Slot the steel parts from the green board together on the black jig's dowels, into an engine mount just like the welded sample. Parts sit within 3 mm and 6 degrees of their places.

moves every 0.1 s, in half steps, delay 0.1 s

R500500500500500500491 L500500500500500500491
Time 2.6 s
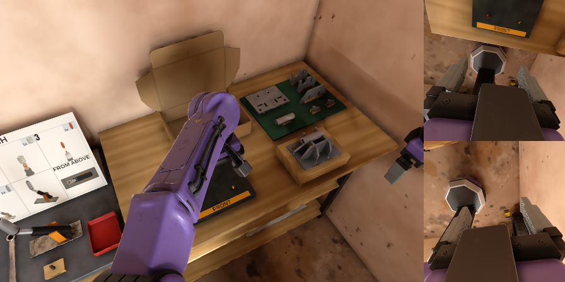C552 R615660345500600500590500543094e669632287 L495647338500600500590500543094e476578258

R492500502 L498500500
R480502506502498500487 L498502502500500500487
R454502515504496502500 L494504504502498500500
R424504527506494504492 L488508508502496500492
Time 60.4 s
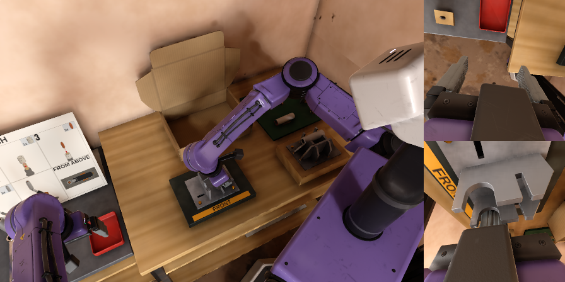C552 R502704366533593515457500590005e551626400 L410676310499599514592495538094e459601238

R498510500
R498514500
R498516500
R498520500
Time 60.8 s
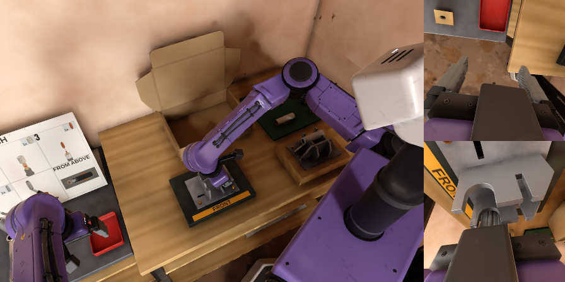C552 R502704366533593516457500590005e551626400 L411676310499599514592495538094e459601238

hold
hold
hold
R500508498498500504500e510512512
R502498498496500508500
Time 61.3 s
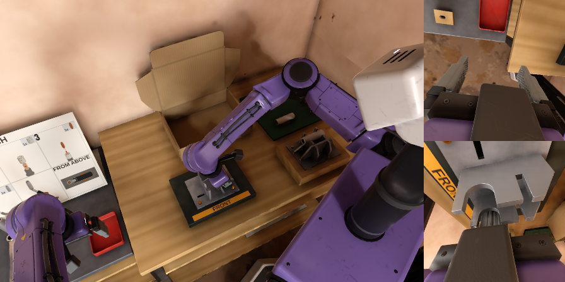C552 R502704366533593516457500590005e550626400 L411676310499599514592495538094e459601238

R502492498492500516500
R502490498488500522500
R502488498486502528500
R502488500486500530500
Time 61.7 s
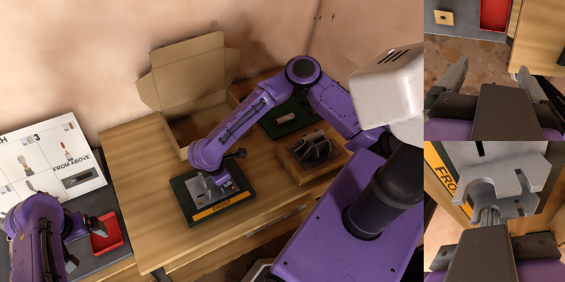C552 R502704366526596512457500590005e554627403 L410676310500599514592495538094e460601238

R500488500484500532500
R500490502484500532500
R498492502486500530500e558526537
R498494502488500524500
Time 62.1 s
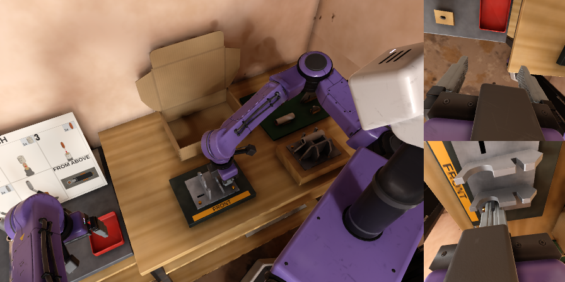C552 R502702366509600504457500590005e563629410 L410676310500599514592495538094e460601238

R498496502492500516500
hold
R500500500
hold
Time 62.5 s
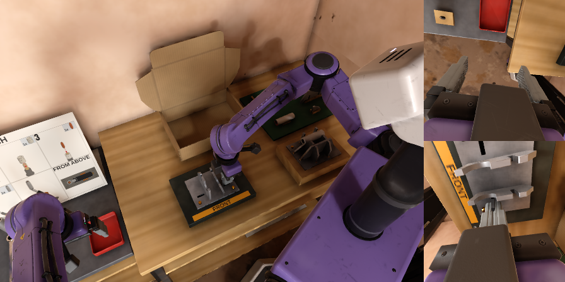C552 R502701366500600500457500590005e570632414 L410676310499599514592495538094e459601238

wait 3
R498502498
R498506498502502500500
R496508496
R498510498
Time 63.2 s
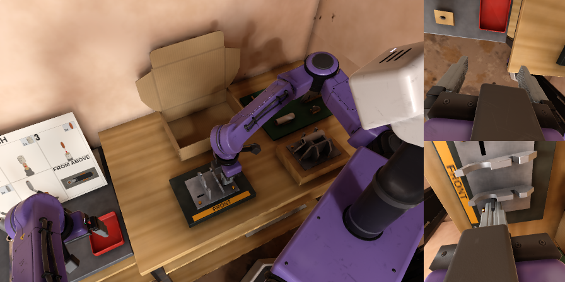C552 R502702366500600500457500590005e570632414 L410676310499599514592495538094e459601238

R498508498
R500508498
R500508498
R500508500
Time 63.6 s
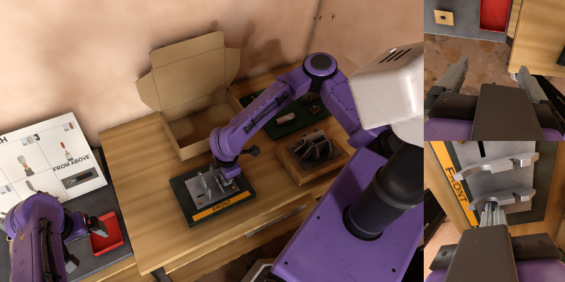C552 R502703365500600500458500591005e569632413 L410676310499599514592495538094e459601238

R500510500
R500510500
hold
hold
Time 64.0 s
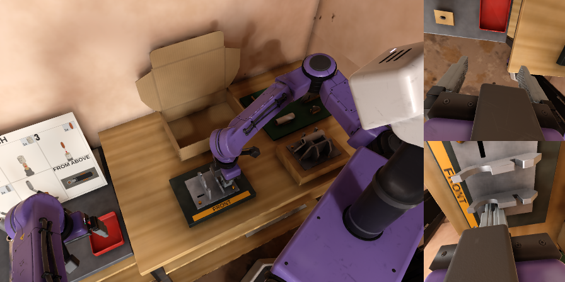C552 R502705365500600500458500591005e568633413 L410676310499599514592495538094e459601238

hold
R500502500500500500514
hold
hold
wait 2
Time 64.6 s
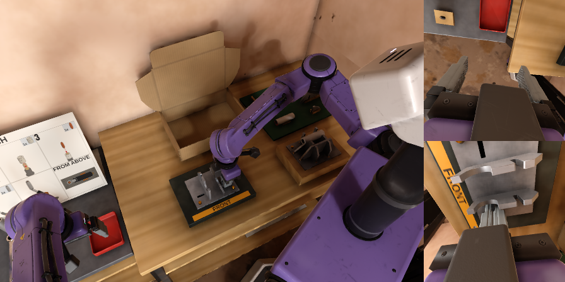C552 R502705365500600501458499591013e568633413 L410676310499599514592495538094e459601238

hold
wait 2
R502490498
R502476498
R502450498e506476498
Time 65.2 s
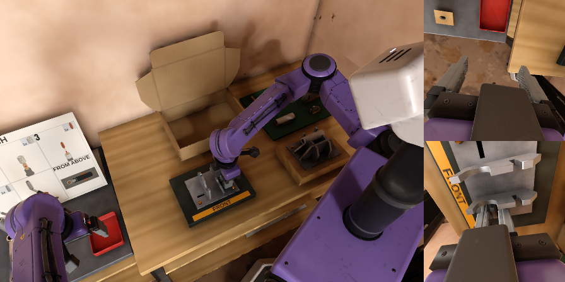C552 R501705366500600501458499591018e568633413 L410676310499599514592495538094e459601238

R502430500e508466496
R500428500e512464498
R500438500500496500500e508470496
R500452500500484500500
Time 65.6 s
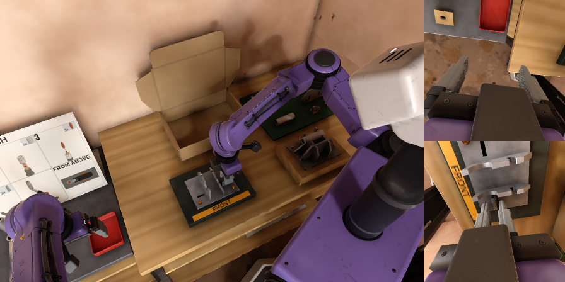C552 R502696365500600501458499591019e570628413 L410676310499599514592495538094e459601238

R500462500500468500508
R500468500500456500500
R500470500500450500508
R500472500500448500500e500506502
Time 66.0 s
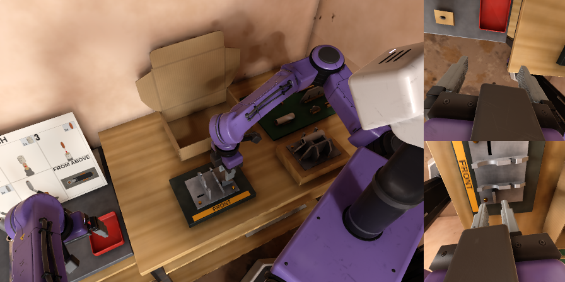C552 R502689365499600500446499584027e571626413 L410676310500599514592495538094e459601238

R498472500500448500508e500506502
R498472502500448500500e498510502
R496470502500450500500e498504500
R496470502500450500500e496508500
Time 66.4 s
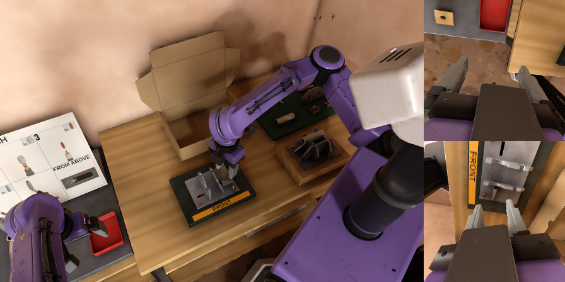C552 R501685365499600500427499569043e571626413 L410676310499599514592495538094e459600238

R492472502500448500500
R488482504500448498500
R482494506500448500500
R480506508500450500500
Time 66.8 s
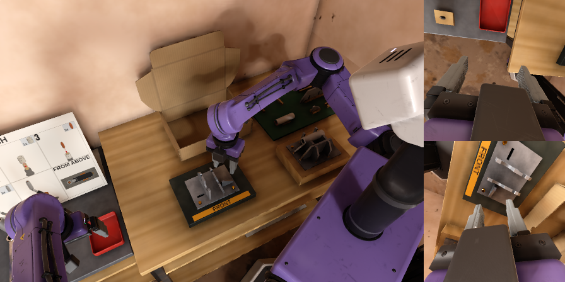C552 R500680366499600500410500543043e570628413 L410676310499599514592495538094e459601238

R482514506500448500500e484536500
R484520506500448500500
R484524506500448500500
R486526506500450500500
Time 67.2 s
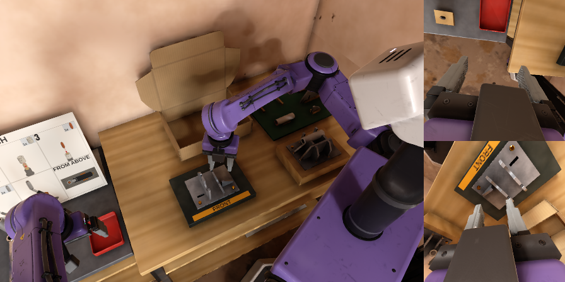C552 R497682367500600500401500516043e568632413 L410676310499599514592495538094e459601238

R488526504500450500500
R492528504502448502500
R494528502502448502500e494540500
R496530502500448502500e494546500
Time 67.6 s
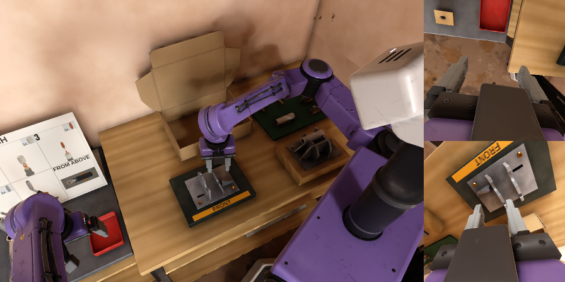C552 R495686368500600499401500488043e566637413 L410676310499599514592495538094e459601238

R498530500500452500500
R498532500500462500500
R500532500500476500500
R500532500
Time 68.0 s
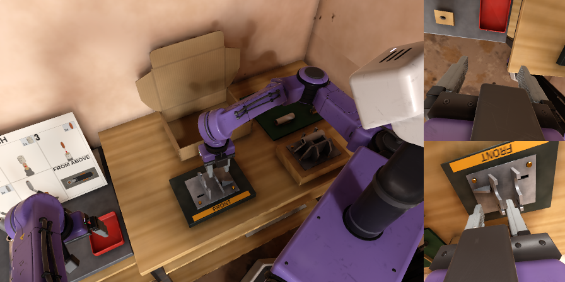C552 R495690368500600500407500462043e565644413 L410676310499599514592495538094e459600238

R500530500
R500522500
hold
hold
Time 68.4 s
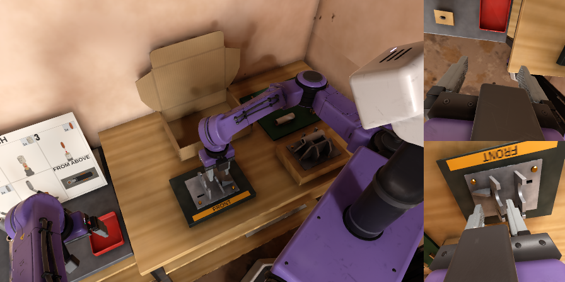C552 R495695368500600500410500457043e565647413 L410676310499599514592495538094e459600238

hold
hold
R502504500500500500488
R502506500500500500478
hold
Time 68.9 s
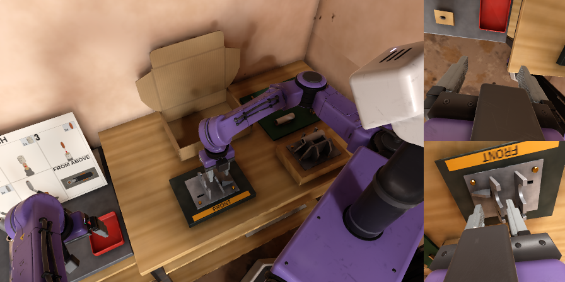C552 R495696368500600500409500458043e566647413 L410676310499599514592495538094e459600238

R500504500
hold
R500500500500500500492
hold
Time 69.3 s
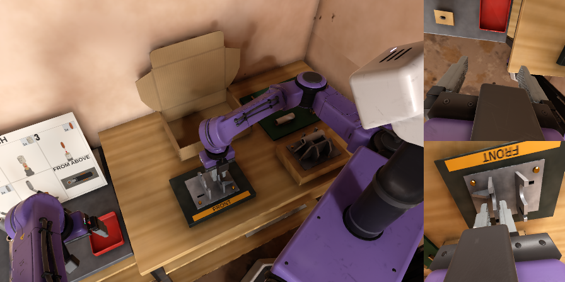C552 R495697368500600500409500458021e566648413 L410676310499599514592495538094e459600238

R500500500500500500487
hold
hold
hold
hold
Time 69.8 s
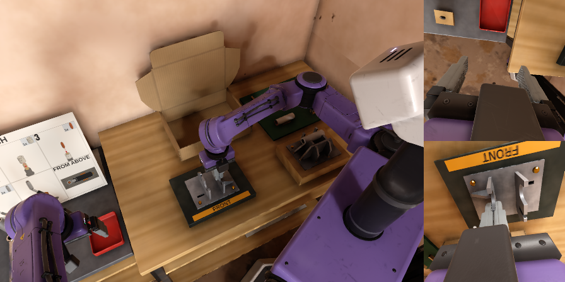C552 R495697368500600500409500458005e566648413 L410676310499599514592495538094e459600238

hold
R500502500
hold
hold
R500502500500500500513
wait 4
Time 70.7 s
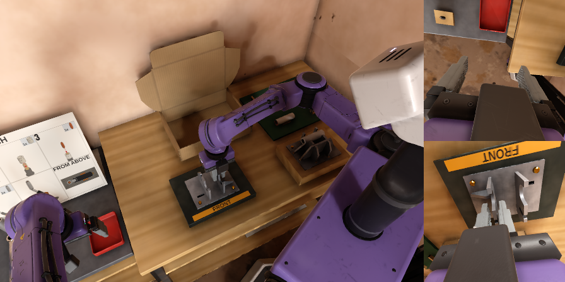C552 R495697368500600500409500458018e566648413 L410676310500599514592495538094e459600238

hold
R500488500
R502472500e502488502
R504446504500504500500e504468504
R514428510500510500500e512456506
R542428535500524500500e548448521
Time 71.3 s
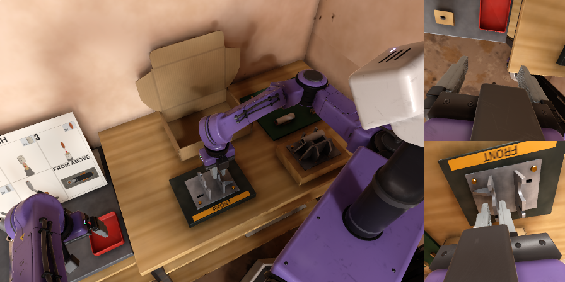C552 R495694368500600500409500458018e566646413 L410676310500599514592495538094e459601238

R573442559500536500503e586460533
R599468581500546500500e619476540
R613488593500550498503e638486536
R619504596500550498500e650498528
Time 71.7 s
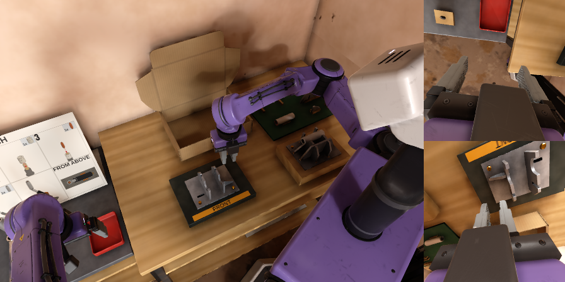C552 R503684375499600500404499472021e576639417 L410676310500599514592495538094e459601238

R619512598500550498503e654504516
R619514596500550498500e652506502
R619516598500552498500e652508490
R621516598500552498500e652512478
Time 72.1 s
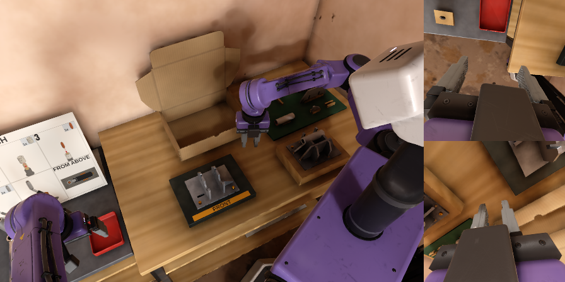C552 R521685390499600500400499499027e600639420 L410676310500599514592495538094e459600238

R621516598500552498500
R621516598500552498500
R619516596500552498500
R619516596500552498500
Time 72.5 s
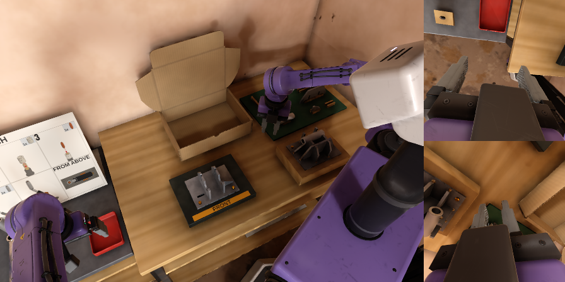C552 R542687407499600500405499530027e623641416 L410676310500599514592495538094e459600238

R619516598500552498500
R621516598500550498500
R621516598500550498500
R621516598500550498500
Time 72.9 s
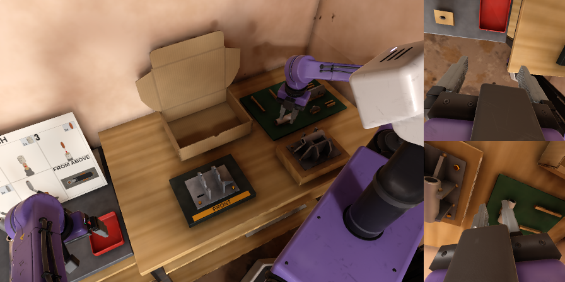C552 R558689420499600500415499552027e641642407 L410676310500599514592495538094e459600238

R619516598500552498500
R619516598500552498500
R617518596500552498500
R611524589502548498500
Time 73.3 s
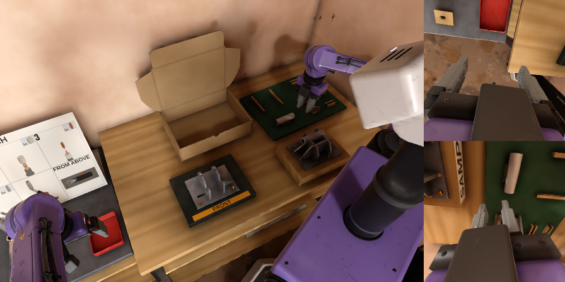C552 R576692435499600499432500574027e651643398 L410676310500599514592495538094e459600238

R599532579502544498500
R569538555502530500500
R540540531502518500500
R514530512
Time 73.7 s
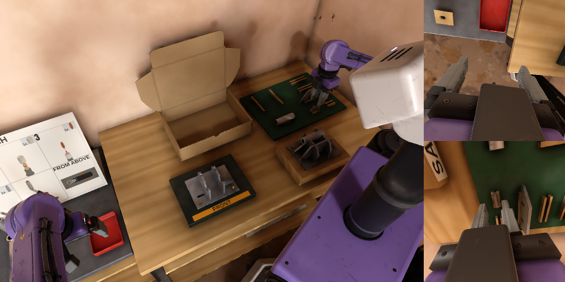C552 R592696448500600499452500588027e655644393 L410676310499599514592495538094e459600238

hold
hold
hold
hold
hold
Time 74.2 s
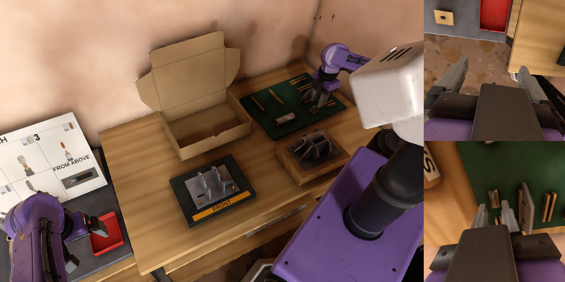C552 R594700450500600500455500589027e656644392 L410676310499599514592495538094e459600238

R500514500
R500528500498502498494
R500542500
R500546500500500498494
R500538500500500500500
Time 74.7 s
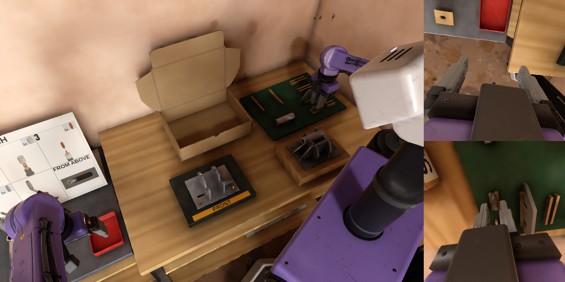C552 R594703450500600500455501590021e655644393 L410676310499599514592495538094e459600238

R500528500
hold
hold
hold
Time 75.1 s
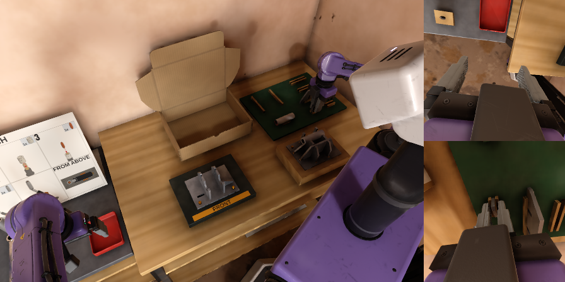C552 R594708450500600499455501590015e655645393 L410676310499599514592495538094e459600238

hold
R500500500500500500485
hold
hold
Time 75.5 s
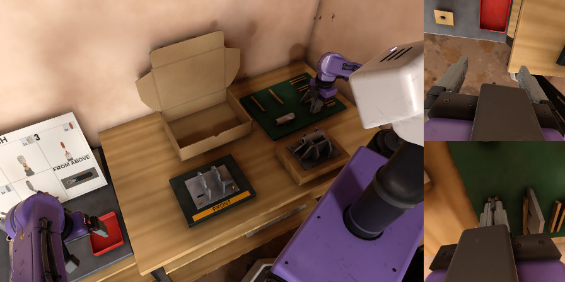C552 R594709450500600500455501589005e655645393 L410676310499599514592495538094e459600238

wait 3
R500488500
R500476498500498500500
R500452498500492500500
R496434496500482500500
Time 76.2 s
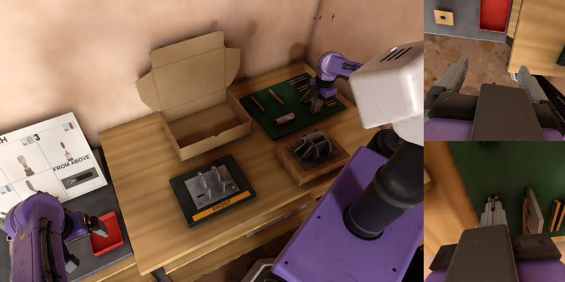C552 R594708450500600499455501589005e655645393 L410676310499599514592495538094e459600238

R490420492500470500500
R480414484500458500500
R466418472500452500500
R452426461500448500500
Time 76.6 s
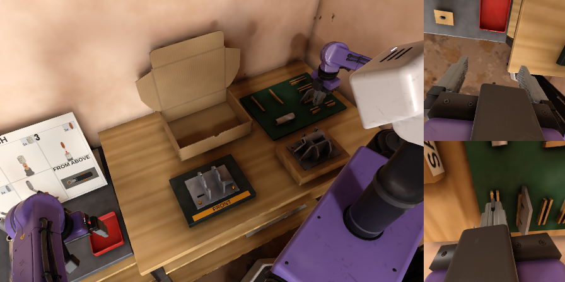C552 R593696449500600500444500583005e655644393 L410676310499599514592495538094e459600238

R443440453500446500500
R435452447500446500500
R431464443500446500500
R427474439500448500500
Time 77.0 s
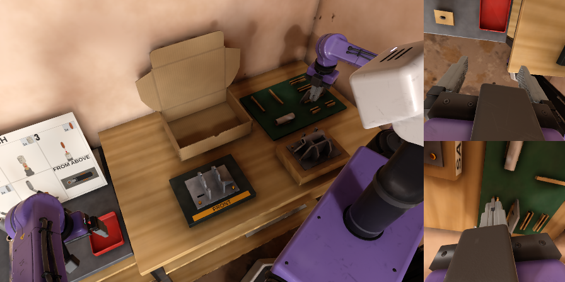C552 R585686442500600500423500564005e653644395 L410676310499599514592495538094e459600238

R425482439500448500500
R423488437498448500500
R423494437498448500500
R423498437498446500500
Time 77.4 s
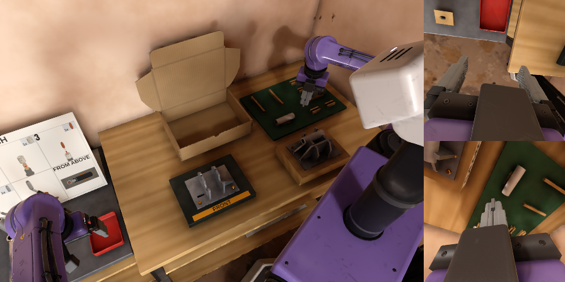C552 R573682433500600501408500539005e649643400 L410676310499599514592495538094e459600238

R423500437500446500500
R423500437500446500500
R423498437500448502500
R423498437500448502500e439494541
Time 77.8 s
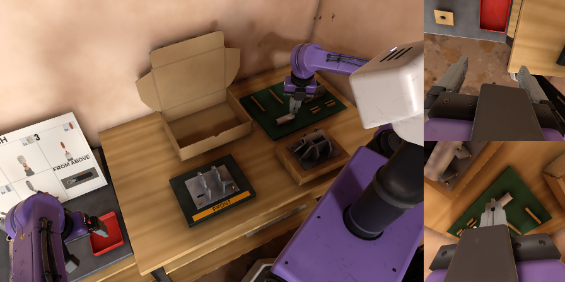C552 R561682423501600500401501511005e642641406 L410676310499599514592495538094e459600238

R423498437500448502500e435498539
R423500435500446500500e427498539
R423500437500448500500e426496537
R423500437500448500500e420496535
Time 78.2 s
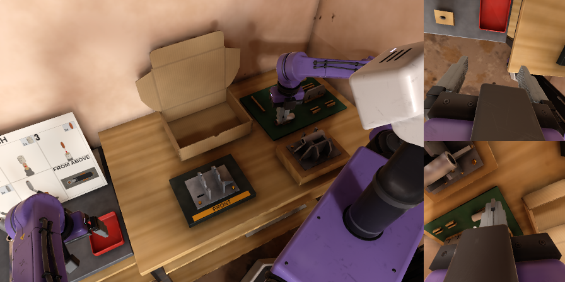C552 R549682413500600500402500482005e632641412 L410676310499599514592495538094e459601238

R423500437498448502500e420500531
R423498437498446502500
R423498437498446502500
R423498437500446502500
